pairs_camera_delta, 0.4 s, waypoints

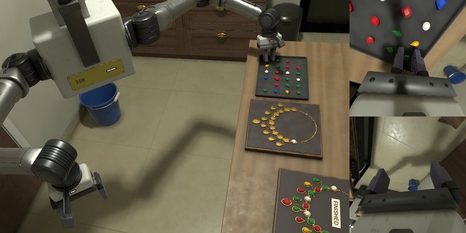R -232 210 784, 13 66 74, -91 37 -18, 94. L 425 -267 1395, 15 83 54, -99 16 4, 20. Camera 1742, -13 -66 -74

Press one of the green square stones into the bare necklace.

R: position x=+0 y=+0 z=+0 | L: position x=+1 y=+4 z=+4 rotation rx=+0.0 ry=-0.3 rz=-0.4
